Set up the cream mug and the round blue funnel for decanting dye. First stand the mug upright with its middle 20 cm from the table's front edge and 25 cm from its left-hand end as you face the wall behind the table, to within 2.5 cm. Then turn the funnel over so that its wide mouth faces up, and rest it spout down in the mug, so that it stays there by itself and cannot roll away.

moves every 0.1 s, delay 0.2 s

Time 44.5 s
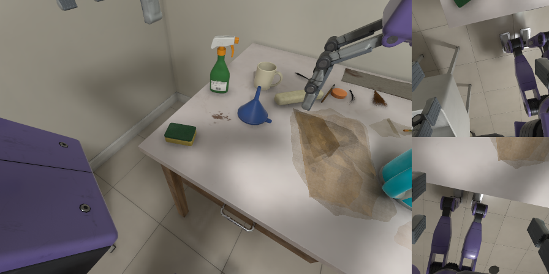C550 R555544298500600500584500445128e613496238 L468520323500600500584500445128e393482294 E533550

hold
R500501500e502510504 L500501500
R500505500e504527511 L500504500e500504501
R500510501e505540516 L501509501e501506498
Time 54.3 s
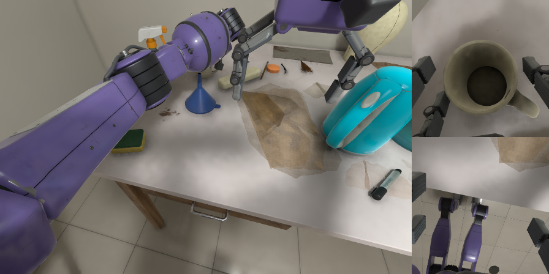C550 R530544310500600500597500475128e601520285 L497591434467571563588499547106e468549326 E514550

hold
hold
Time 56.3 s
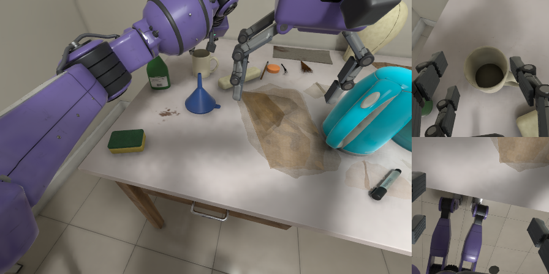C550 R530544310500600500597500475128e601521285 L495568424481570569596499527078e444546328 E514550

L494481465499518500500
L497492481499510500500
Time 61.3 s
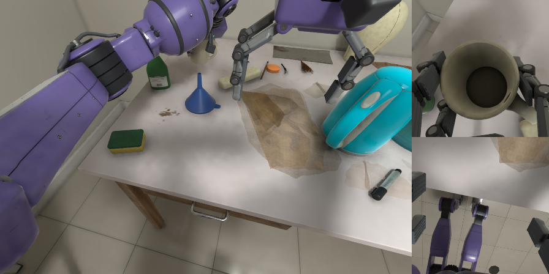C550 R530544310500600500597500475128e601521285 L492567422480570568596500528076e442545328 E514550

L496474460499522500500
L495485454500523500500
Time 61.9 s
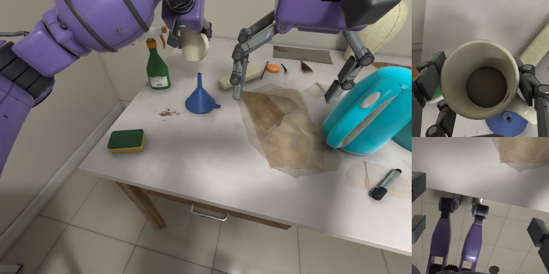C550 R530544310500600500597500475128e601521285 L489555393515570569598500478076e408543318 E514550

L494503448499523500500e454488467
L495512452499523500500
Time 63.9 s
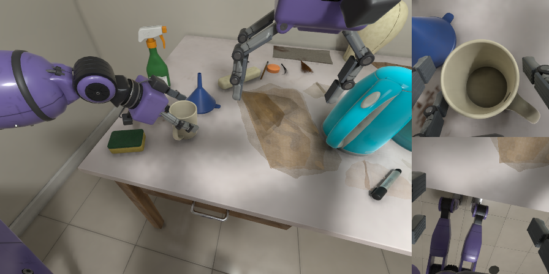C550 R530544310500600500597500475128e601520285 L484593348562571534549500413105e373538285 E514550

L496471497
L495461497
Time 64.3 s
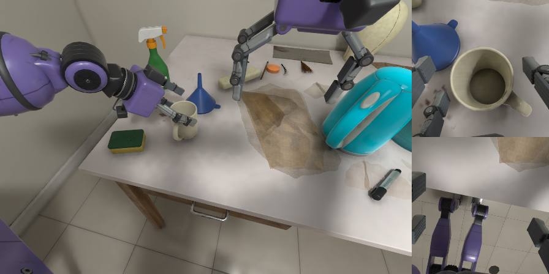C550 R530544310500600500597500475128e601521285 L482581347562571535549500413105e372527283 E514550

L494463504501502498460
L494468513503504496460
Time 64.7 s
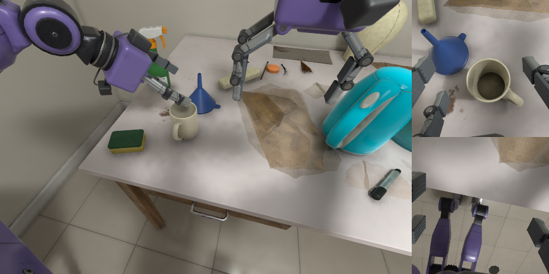C550 R530544310500600500597500475128e601521285 L479565349565568534546501411101e372511278 E514550

L492486535509511490465e497530509
L493499533509511490500
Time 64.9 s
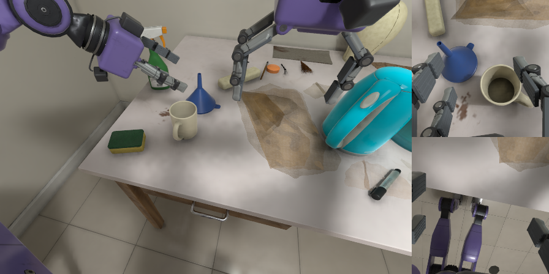C550 R530544310500600500597500475128e601521285 L478559356571562533539503408066e372512279 E514550

L495517530509511490500
L495531528509511490500
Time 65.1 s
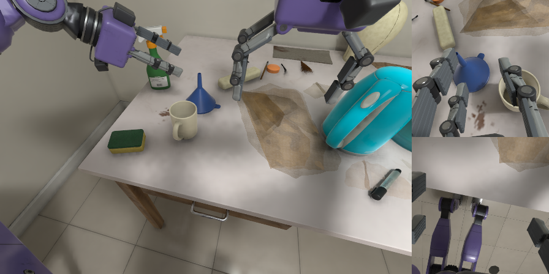C550 R530544310500600500597500475128e601521285 L476558363578554530532507405051e372522282 E514550

L495538527509511490500
L498537525509510490500e521567514
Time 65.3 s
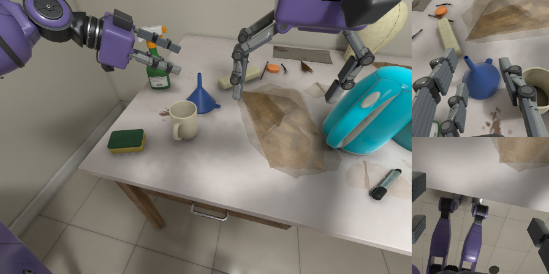C550 R530544310500600500597500475128e601520285 L475564369585546526524511403051e373539285 E514550

L508532519507507493500
L517524514505504496500
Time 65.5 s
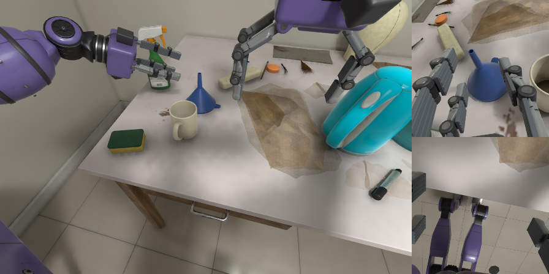C550 R530544310500600500597500475128e601520285 L474572375590538521517515403051e378555288 E514550

L519515509
L516508505
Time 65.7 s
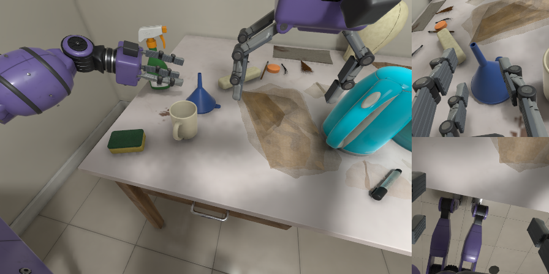C550 R530544310500600500597500475128e601520285 L478578378592534519513519403051e383562291 E514550

L508503502
hold
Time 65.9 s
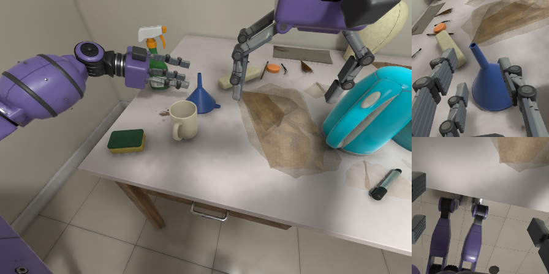C550 R530544310500600500597500475128e601520285 L481580380592533519513519403051e385564293 E514550

L500500500500500500500
hold
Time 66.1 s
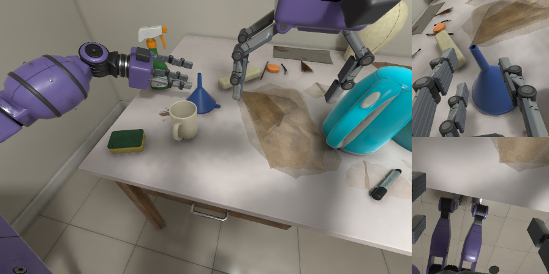C550 R530544310500600500597500475128e601520285 L482580380592534520514519403051e385565293 E514550

L501500500
L506502501
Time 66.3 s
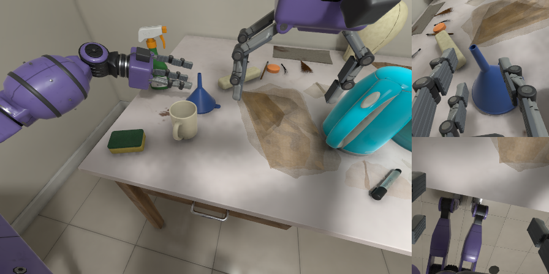C550 R530544310500600500597500475128e601520285 L482580380592533519513519403051e385565293 E514550

L513505502
L520508504
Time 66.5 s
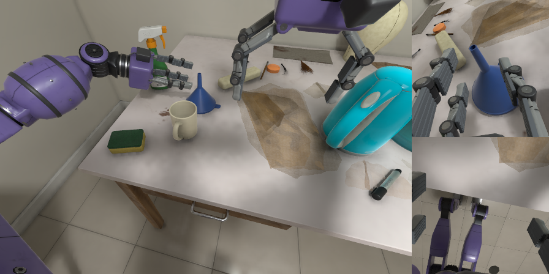C550 R530544310500600500597500475128e601521285 L483580380592533519513519403051e386565294 E514550

L523509505
L519508504e510503508
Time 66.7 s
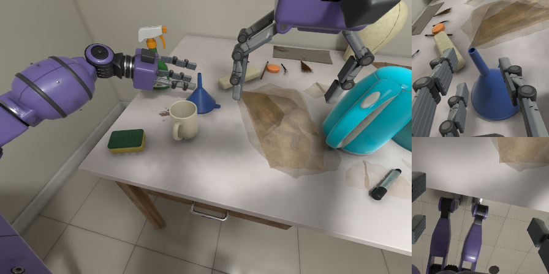C550 R530544310500600500597500475128e601520285 L487582381592533519513519403051e388567296 E514550

L513504502
hold
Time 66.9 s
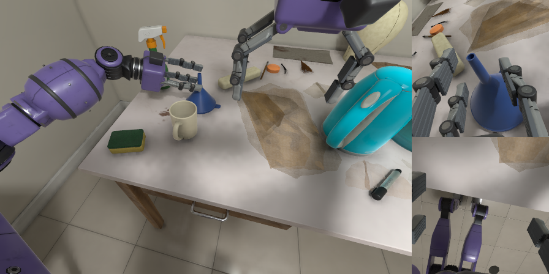C550 R530544310500600500597500475128e601520285 L492584381592533519513519403051e391568298 E514550

L502501500
hold
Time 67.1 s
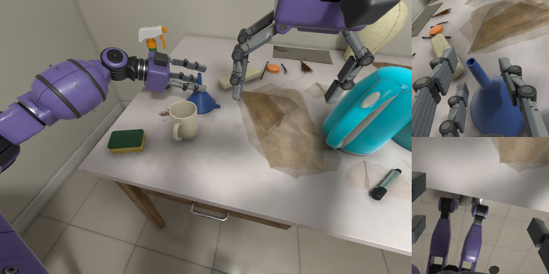C550 R530544310500600500597500475128e601521285 L493584382592533519513519403051e392568298 E514550

L500500500500500500460
L500500500500500500460
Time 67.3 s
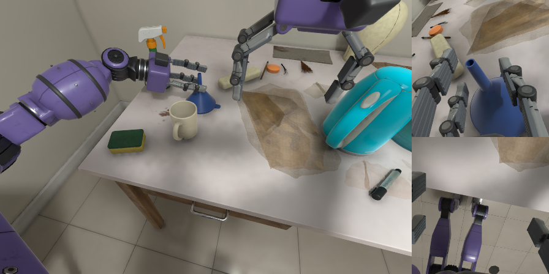C550 R530544310500600500597500475128e601521285 L494584382592533519514519403051e392568298 E514550

L500500500500500500460
hold
L500500500500500500460
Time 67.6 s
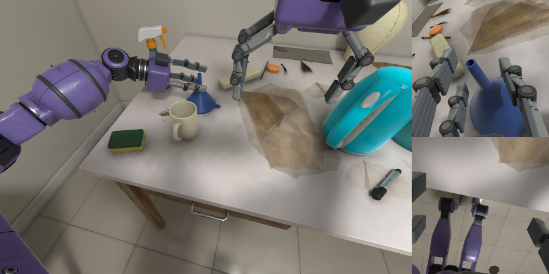C550 R530544310500600500597500475128e601521285 L494584382592533519514519403049e392568298 E514550

L500500500500500500471
hold
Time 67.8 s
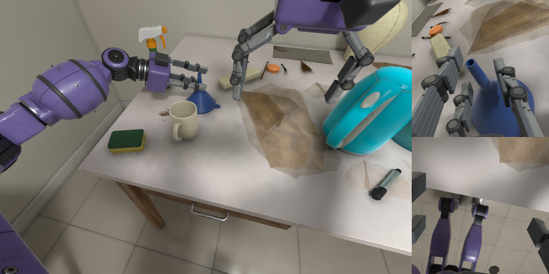C550 R530544310500600500597500475128e601521285 L494584382592533519514519403021e392568298 E514550

hold
hold
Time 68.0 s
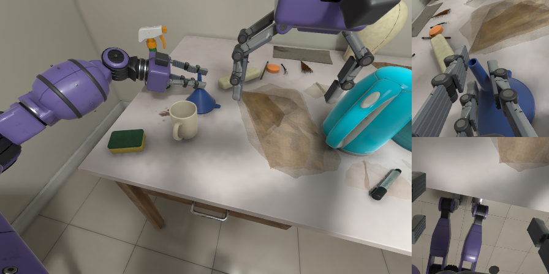C550 R530544310500600500597500475128e601521285 L494584382592533519514519403020e392568298 E514550

hold
L499491500
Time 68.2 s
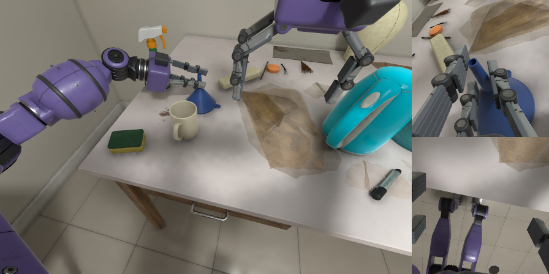C550 R530544310500600500597500475128e601521285 L494584382592533519514518403020e392568298 E514550

L499481500499499499500
L499471499493498497500
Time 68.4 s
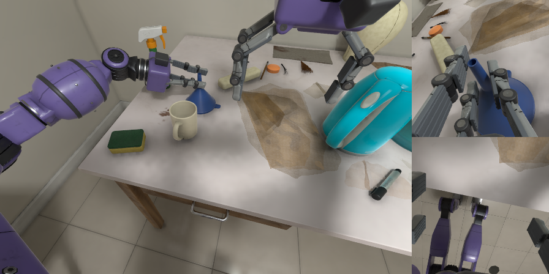C550 R530544310500600500597500475128e601521285 L493583382592533519514519403020e392567298 E514550

L498468498486496494500
L497468498481494491500e492483500
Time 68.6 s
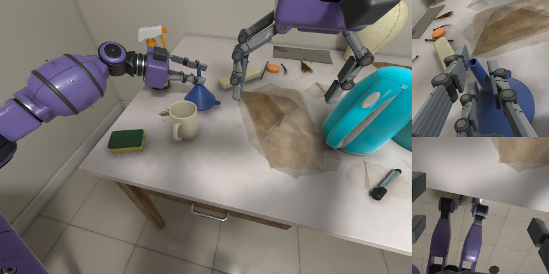C550 R530544310500600500597500475128e601521285 L493577382593533519515514402020e391565299 E514550

R499500501 L496471498477493490500
R496498505503500503500e505493495 L496473498475493489500
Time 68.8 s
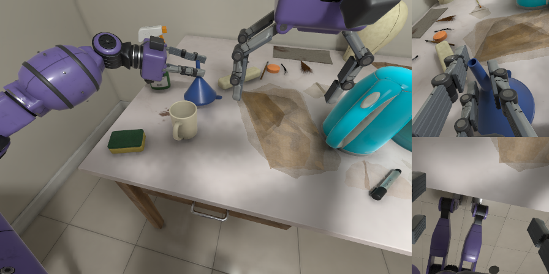C550 R530544310500600500597500475128e601521285 L493570381594529519520499402020e389561299 E514550

R492496510507500507500e510489490 L496474498475492489500
R487493516512500512500e515489485 L496475497476492489500
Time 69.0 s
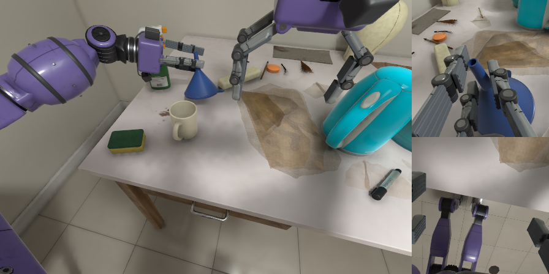C550 R529544311498600502597502475128e602519284 L492564381595526519525478406020e387558298 E514550

R482492522515500516500e517495483 L495474497476492489500e493493495
R480490525517500518500 L496474498475493488500e494498494
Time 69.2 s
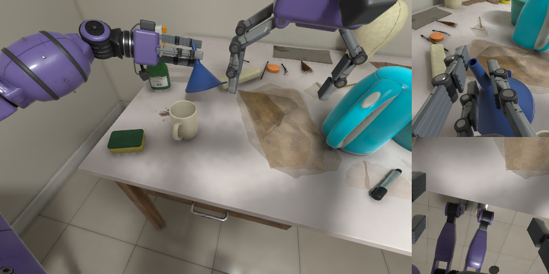C550 R527543314490599510596512475128e604517281 L491558380595522521528459413020e385555297 E514550

R479490526518500519500 L496474498475493488500e495499495
R479490526519500519500e512525492 L496474498475492489500e495500494
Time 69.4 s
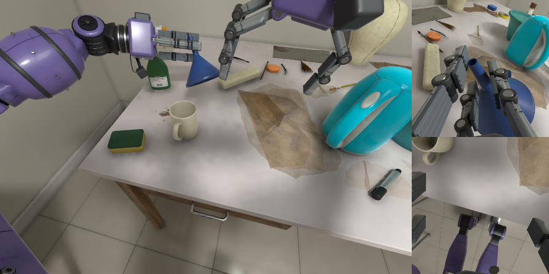C550 R522541320478595522594527478128e607517278 L490553380596518523529441424020e384554296 E514550

R479489526519500519500 L496474498475492489500e494496494
R479489526518500519500 L494476497475493489500e492493493
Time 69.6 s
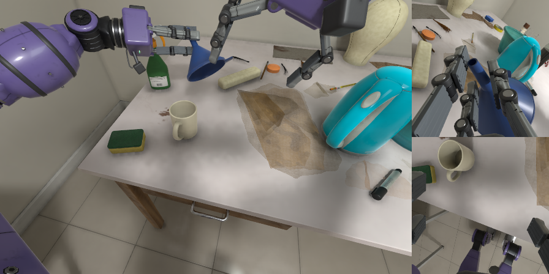C550 R518538325465587535589542483128e610522277 L489547379596514525527426439020e383554295 E514550

R479489526518500519500 L492479496475493489500e491493491
R479489526519500519500 L488486493475492489500e489499486
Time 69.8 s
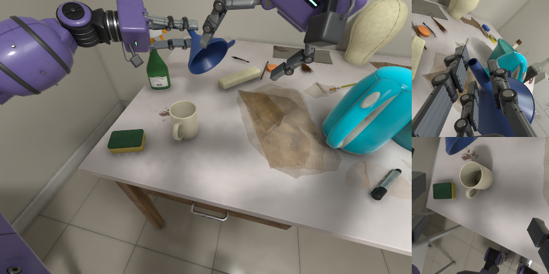C550 R513536331454576546582556489128e611527275 L487541378595511528524414456020e381552294 E514550

R480488525519500519500 L483492490475492489500e486503480
R480488524518500519500 L480498488476493488500e485505477
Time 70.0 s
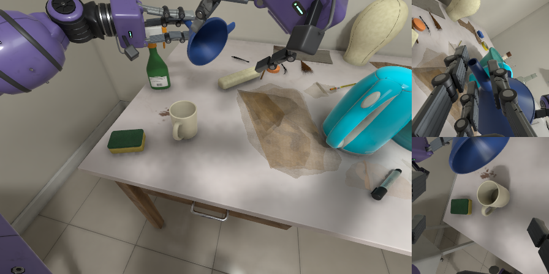C550 R509534337444562555574568498128e612533274 L485538377594510532519405475020e378551291 E514550

R480489523517499518500 L480499488477493489500e485500477
R485492519514500514500 L484500490481494492500e487498480
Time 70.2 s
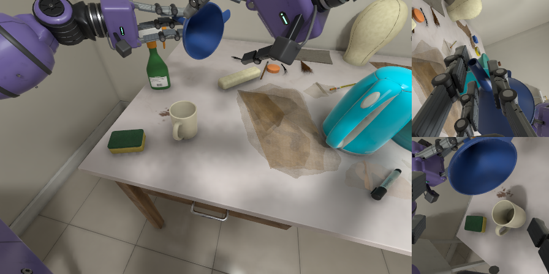C550 R504531342437546562564577507128e612541274 L481537374593508536511401494020e375551286 E514550

R491494513510500510500 L489500493487497494500
R495497506506500506500 L495500497494499497500
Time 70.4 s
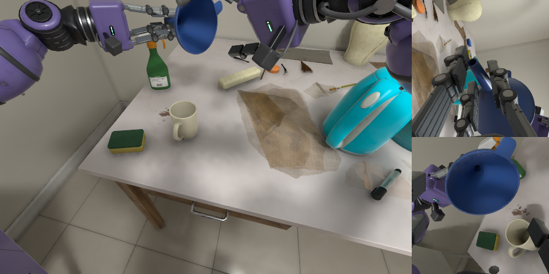C550 R501529347432533566555582516128e611548274 L477537372591508540505401509020e372551281 E514550

hold
L500500500500500500500
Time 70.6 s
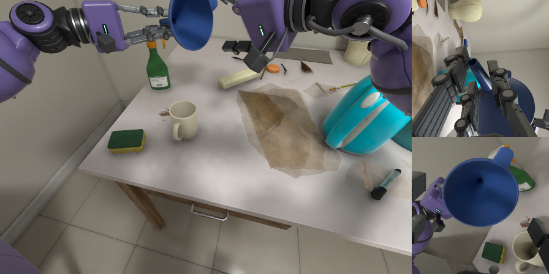C550 R500528348431527567551583520128e610551274 L475537371591508540502401515020e371551279 E514550

hold
R499500500
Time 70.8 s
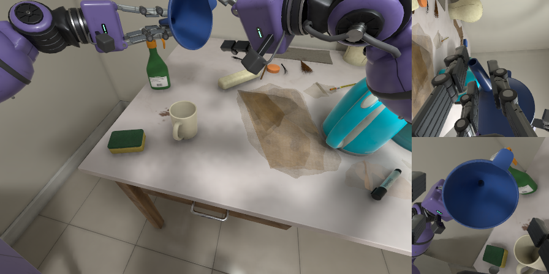C550 R500528348431526568551584520128e610551274 L475537371591508540502401515020e371550279 E514550

R494502505500501500500
R489505510
R483507515500501500500
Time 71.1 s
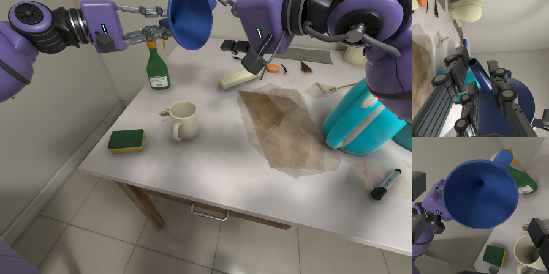C550 R499528349431526568551584520128e609552275 L475537371591508540502401515020e371551279 E514550

R481507517501501500500
R484505514
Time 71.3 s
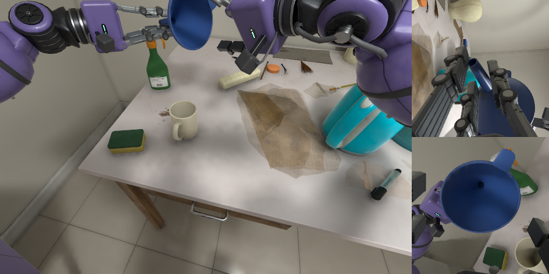C550 R496530351431526568551584520128e605553278 L475537371591508540502401515020e371550279 E514550

R490504510500501500500
R495502505
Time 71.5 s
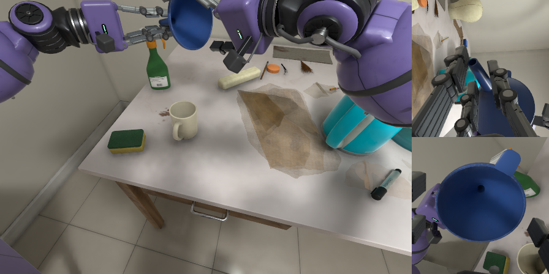C550 R492531355432525569551583520128e601555281 L475537371591508540502401515020e371550279 E514550

hold
hold
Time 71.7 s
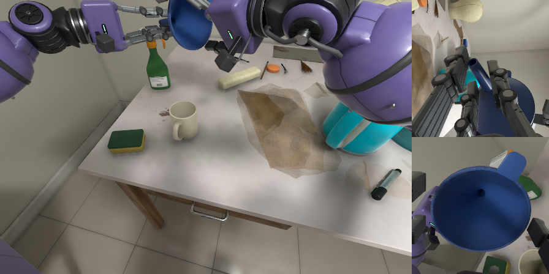C550 R490532357432526569551584519128e600555283 L475537371591508540502401515020e371551279 E514550

R501500500500500500472
hold
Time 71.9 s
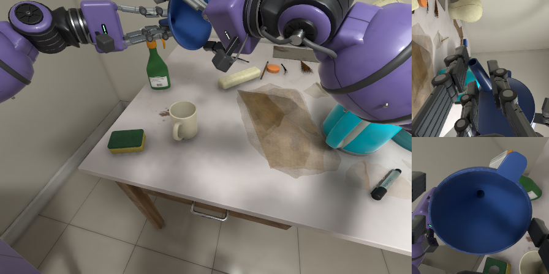C550 R490532357432526569551584519128e600555283 L475537371591508540502401515020e371551279 E514550

R500500500
hold
hold
